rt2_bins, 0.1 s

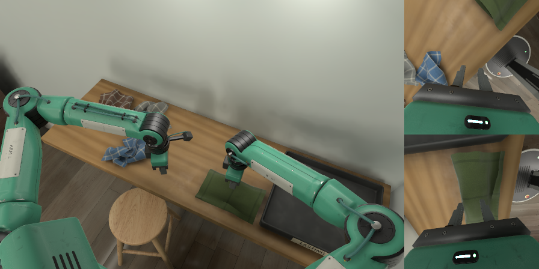R 578 -98 74, 1 -1 -100, -100 -8 -1, 40. L 500 134 109, 1 -1 -100, -86 -50 0, 30. Base. Camera 133 -191 927, 53 26 -80, 44 -90 0

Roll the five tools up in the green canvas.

0 128 128 129 128 127 128 173 128 128 128 128 128 128 184 128 128 128
